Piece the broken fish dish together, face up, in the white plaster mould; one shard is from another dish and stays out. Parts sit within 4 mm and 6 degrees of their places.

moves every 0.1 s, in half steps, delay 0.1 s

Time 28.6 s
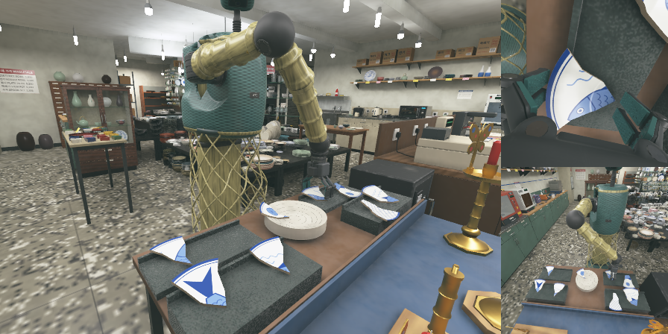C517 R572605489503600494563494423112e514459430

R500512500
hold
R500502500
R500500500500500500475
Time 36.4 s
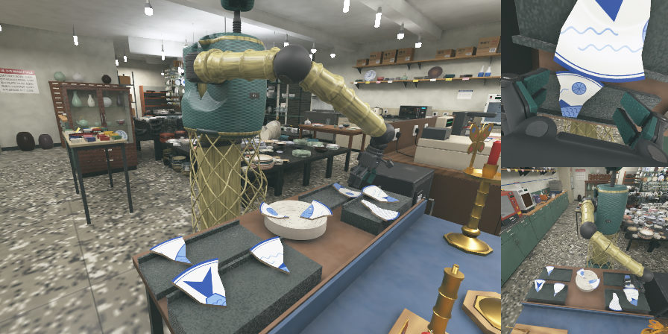C517 R619592490481597515424495435112e530477443

R502522506
R500510500
hold
hold
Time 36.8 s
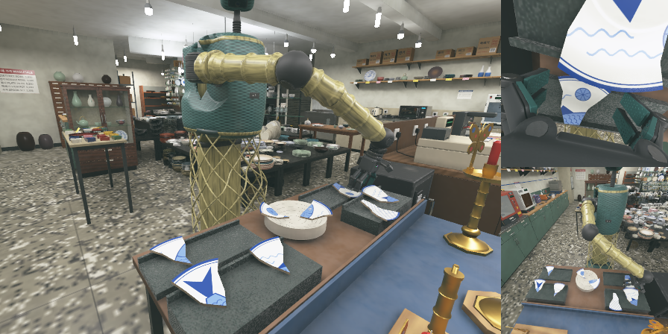C517 R620596492481597515424495435112e532481446

hold
hold
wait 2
R498510502500500502500
R494522504
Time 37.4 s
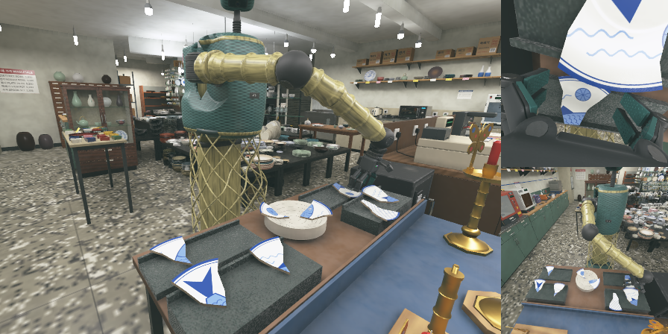C517 R620596492481597515424496435112e532480446

R492534506
R490538506500500502500
R492530506
R496518504
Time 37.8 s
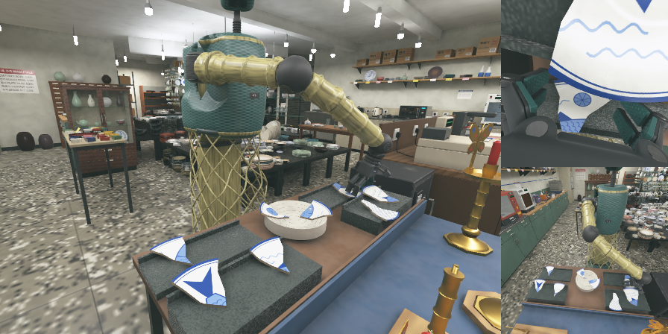C517 R618602493480597515424494435112e532485447

R496514502
R496512502
R498506502
hold
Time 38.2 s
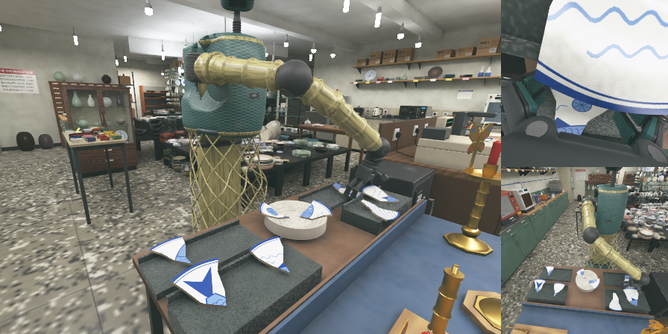C517 R617606493480597515424494435112e532487448

R500500500500500500474
hold
hold
hold
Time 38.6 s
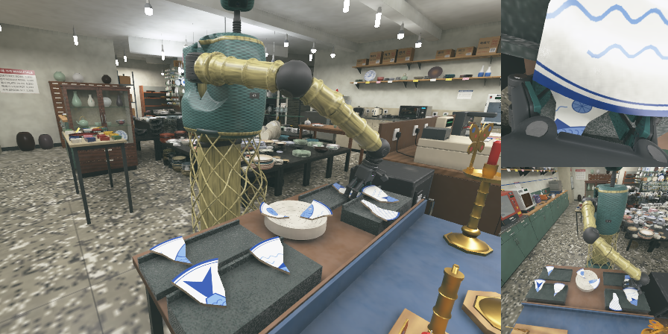C517 R617606494480597515424494435102e532487448

hold
hold
R500494500
R500484500
R500468502
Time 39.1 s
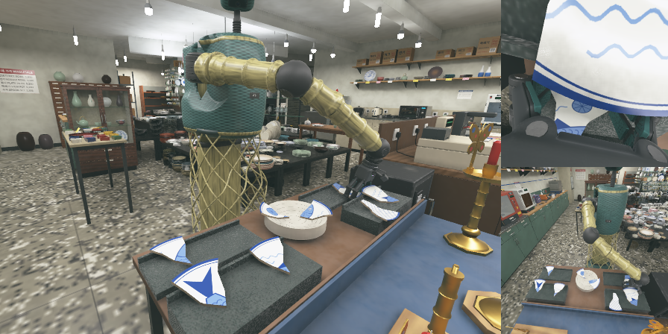C517 R617606493480597515424494435101e532487448

R500458502
R496452498
R492452492
R478452478500502500500
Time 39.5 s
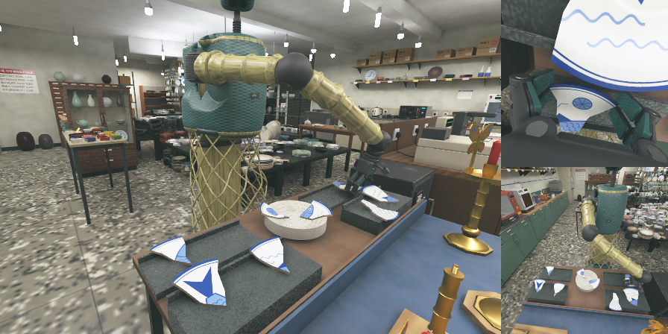C517 R617598493480597515424494435101e531481445

R466452464500504498500
R450454448500510498500
R437456437498514498500
R427462425496518496500
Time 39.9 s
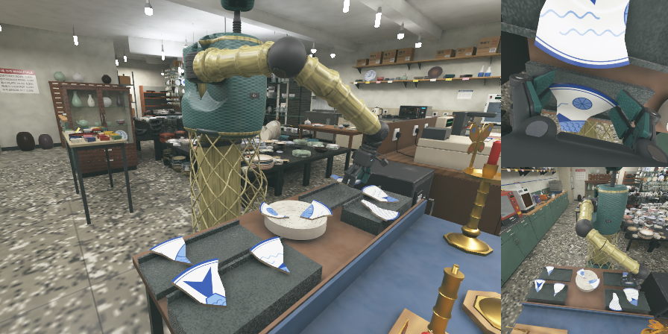C517 R610588486482597515422495438101e523471437

R419466417494522494500
R415472413494524494500
R413476411494524496500
R411482409494524496500
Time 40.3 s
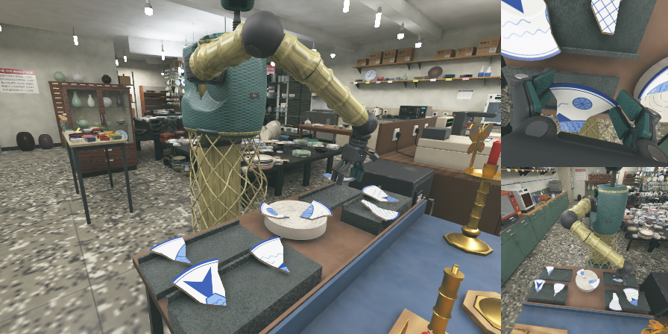C517 R592580468489599513413497452101e502460423

R413488409494524496500
R413494411492524496500e400478463
R411496409492522496500
R413502409492522496500
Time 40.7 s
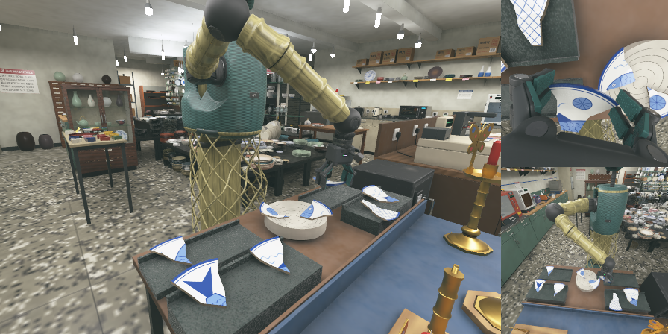C517 R573578448495600509405498469101e479452413

R413510411492524498500
R419514417492522498500
R427518425492520498500
R437524435494514500500
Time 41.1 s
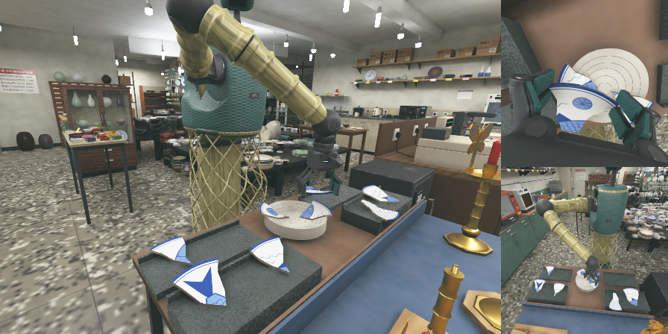C517 R553579428499600503401500486101e458450408

R448528446496508500500
R462530460498506500500
R474528472
R486522484
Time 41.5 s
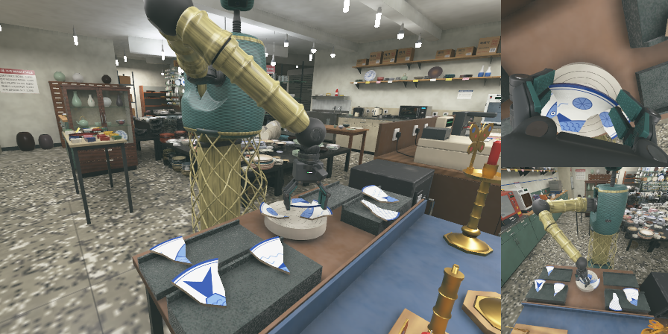C517 R541586416500600501400500494101e448452407

R496516496
hold
R500500502
hold
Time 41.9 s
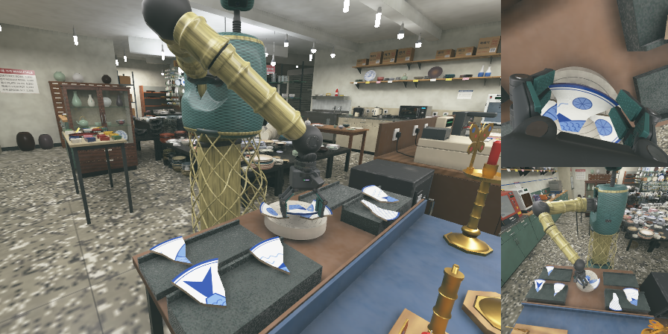C517 R539590413500600500400500494101e447454406

hold
hold
hold
R502498502
hold
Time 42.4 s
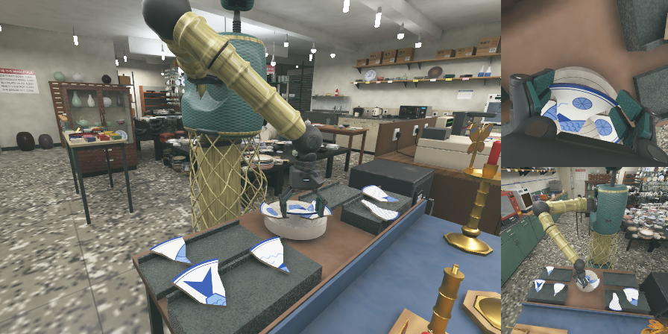C517 R539590414500600500400500494101e447454406

hold
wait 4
R502500494
R502506486
R502512474
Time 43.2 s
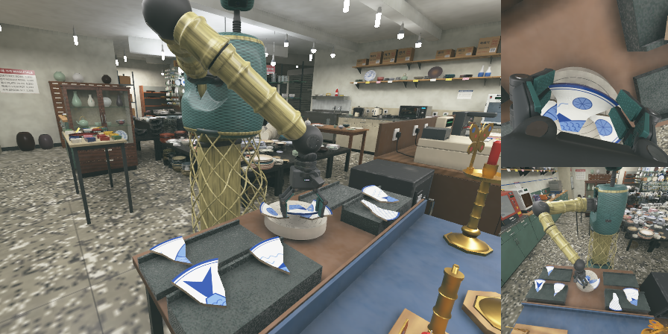C517 R540590413500600500400500494101e447454406

R504516466502498498500
R504518474
R502520484
R502516494
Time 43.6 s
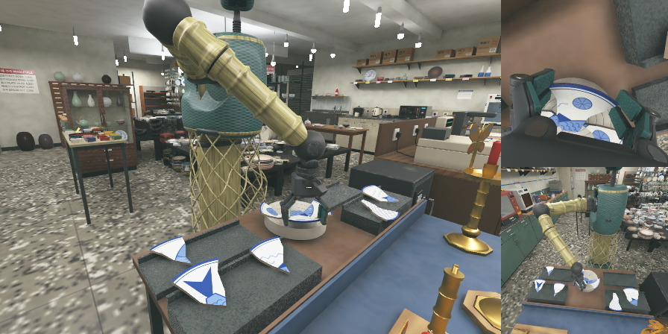C517 R540593407501600502400501493101e447457406

R502512500e498516498
R500510502e502510500
R498510500e502506500
hold
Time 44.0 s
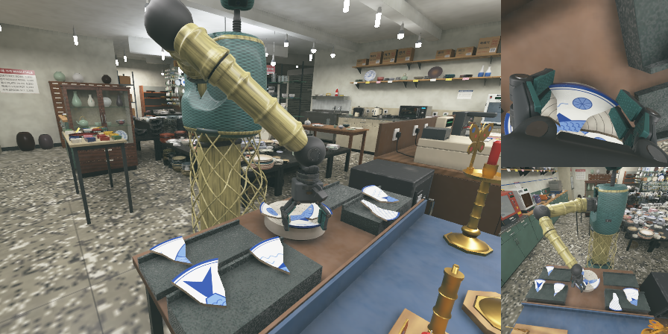C517 R540597406501600501400501493101e448460406

hold
hold
hold
R500500502500500500511
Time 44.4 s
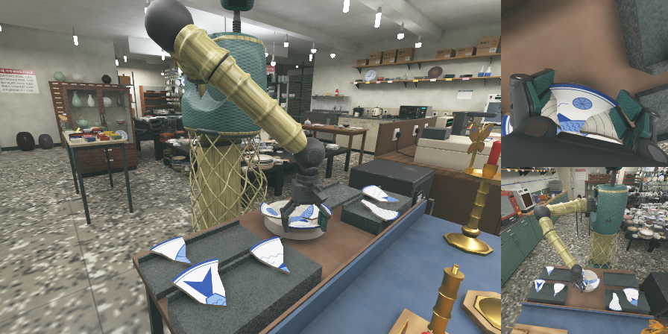C517 R540598406501600501400501493101e448461406

hold
hold
R500498500
hold
hold
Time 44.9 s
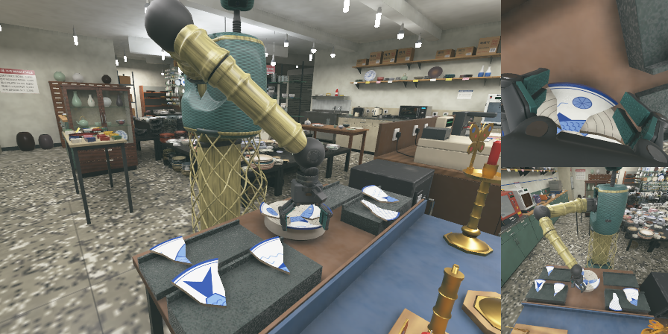C517 R540598406501600501400501493112e448461406

hold
R500492502
R500484502
R500472500
R498462500
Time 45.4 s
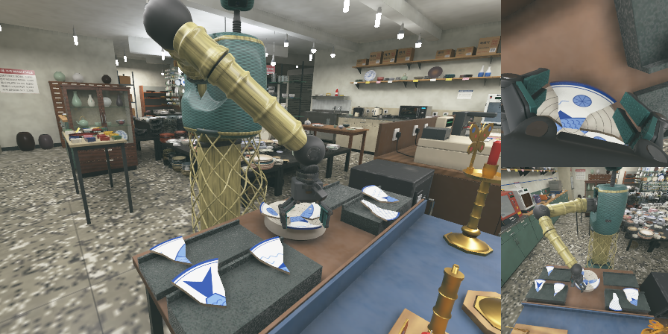C517 R540595406501600501400501493112e447460406

R492454494500496502500
R482450486502490502500
R466452476502482502500
R452456464502472500500
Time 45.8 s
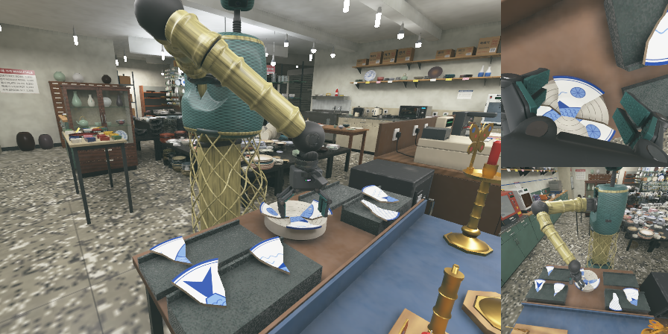C517 R537585404500600502401500488112e442454406

R438462453504464502500
R428468445506462502500
R426480443506462502500
R426488445504462502500
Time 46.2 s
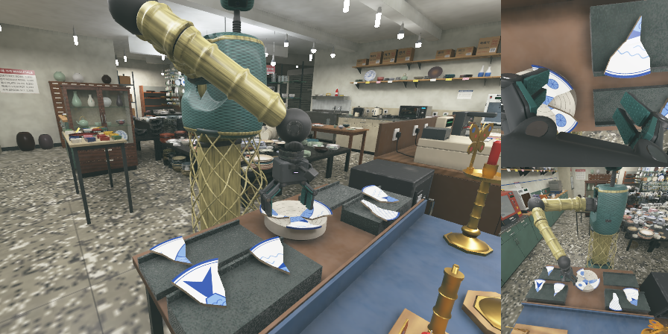C517 R523577393499600505408501462112e427451407

R436498453504466500500
R446510462504474500500
R460520472502482502500
R472526480500490502500
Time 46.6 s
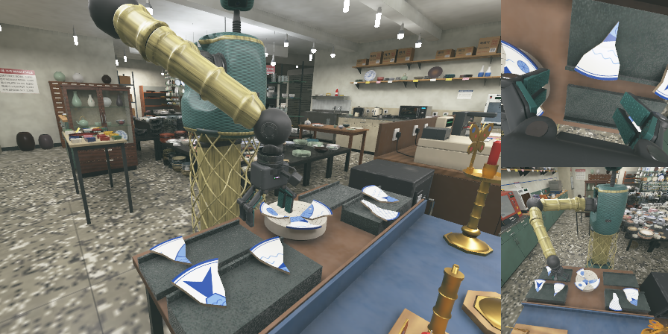C517 R509578383497600508419503441112e415453408

R486522490
R494516498500498500500
hold
hold
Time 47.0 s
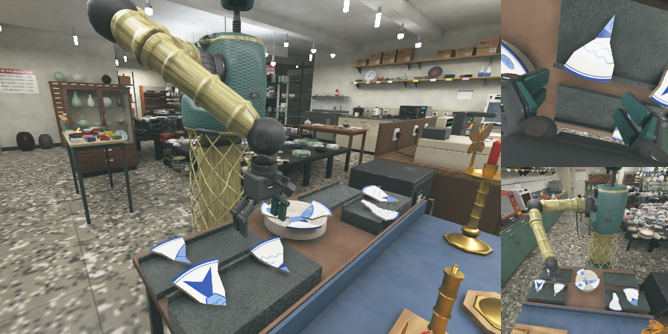C517 R506583381497600508421502438112e414456408

hold
hold
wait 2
R502512502498500500500
R502526502
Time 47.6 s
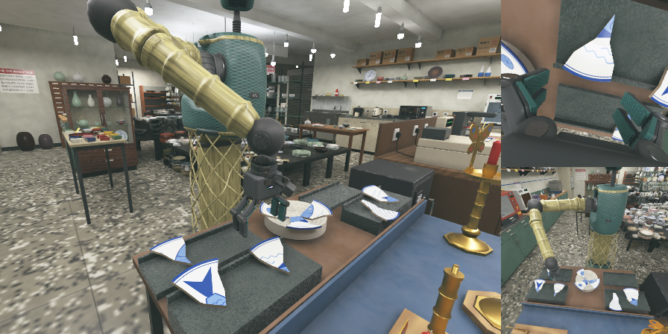C517 R506583381497600508421502439112e414456408

R502536504498498502500e512522496
R504540504e516522496
R502534504
R500520502
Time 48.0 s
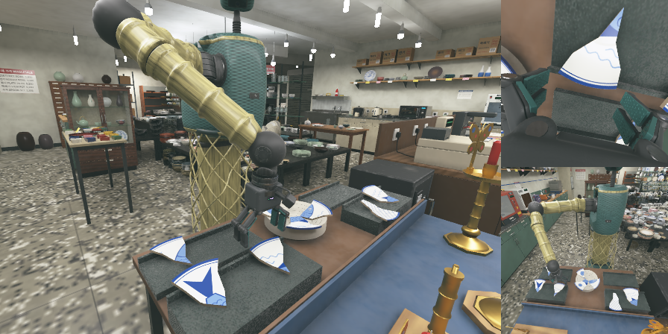C517 R506591381496600507422501438112e417460407

R498514502
R500512502
hold
hold
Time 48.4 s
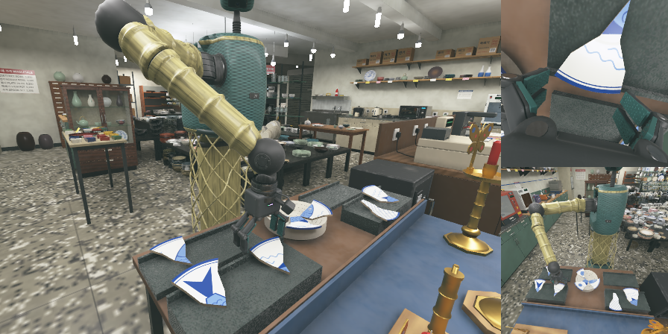C517 R506594382496600507422501438112e418462407

R500498502500500500473
hold
hold
hold
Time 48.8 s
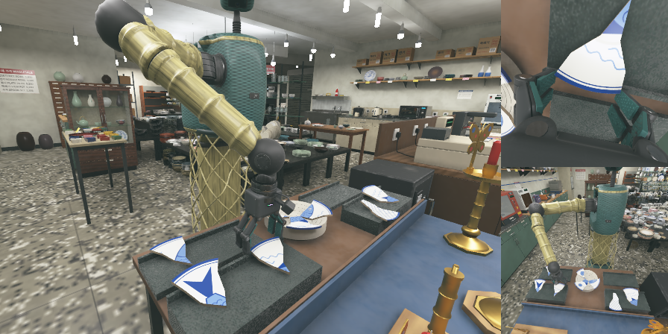C517 R506594382496600507422501438096e418462407

hold
hold
R502492500
R502484502
R502472502
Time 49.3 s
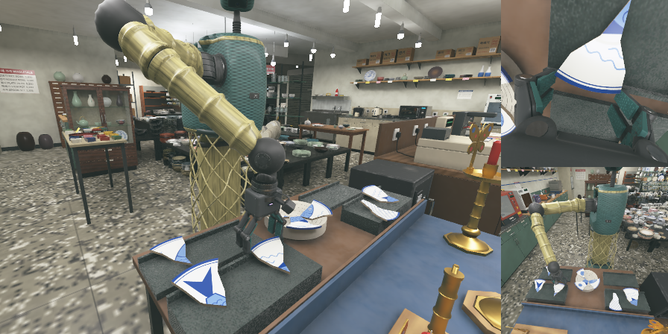C517 R506593382496600507422501438096e418461407

R504462504500496502500
R516458510500486502500
R530462516500472500500
R536472520500458502500
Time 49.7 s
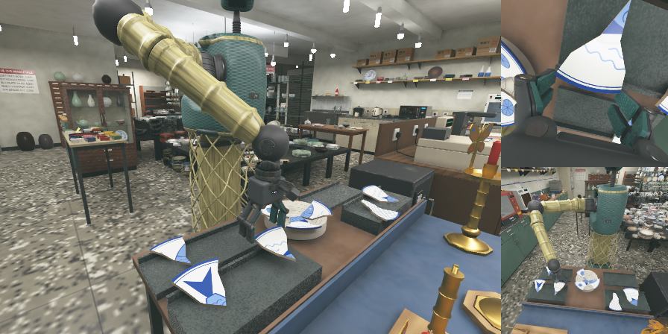C517 R509585383495600506427501432096e417458407

R538480522500446502500
R538484520500438502500
R536486518500436504500
R536488520500438502500
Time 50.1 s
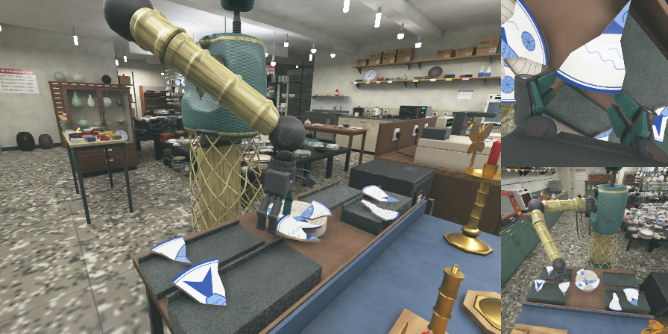C517 R517581387491600504462500408096e424455407

R536490520500438502500
R536492518500436502500
R536494518500436502500
R536494520498436502500e530502498
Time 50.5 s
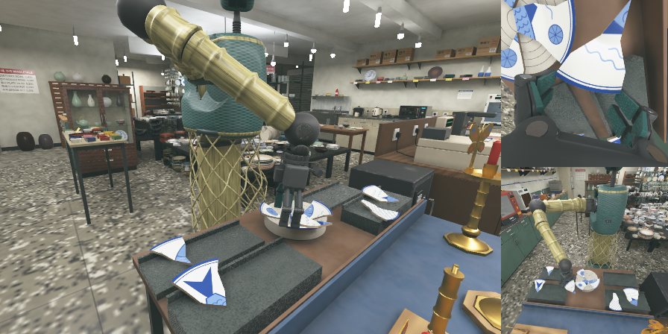C517 R525580391488599499510501401096e432454406

R536494520498436502500
R536496520498436502500
R534498520498436502500
R536496518498436502500
